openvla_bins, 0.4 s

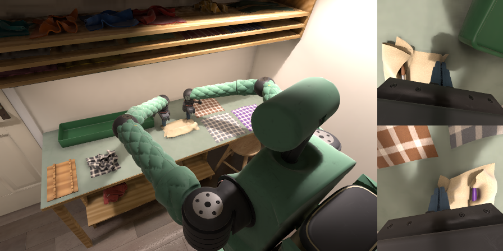R -3 -61 1575, -4 74 67, 45 61 -65, 2. L -180 -9 1509, -4 74 67, -44 -61 65, 2. Base. Camera 1045, 4 -74 -68

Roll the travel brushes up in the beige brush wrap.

117 105 141 128 128 128 0 117 105 140 128 128 128 0 128 128 128
